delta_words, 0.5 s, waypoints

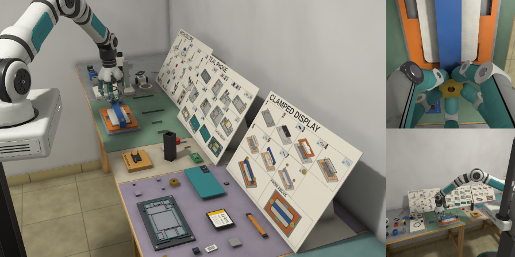R -357 683 1624, 0 100 0, -81 0 59, 21, tips 0 -18 145, 18 -8 146, 13 14 146, -10 16 146, -18 -4 146. Base. Camera 747, 0 46 89, 100 1 0

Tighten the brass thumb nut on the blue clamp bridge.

R up 1 cw 1 open 2t500499500i500499500m501500500r500501500l499500500 B500500500
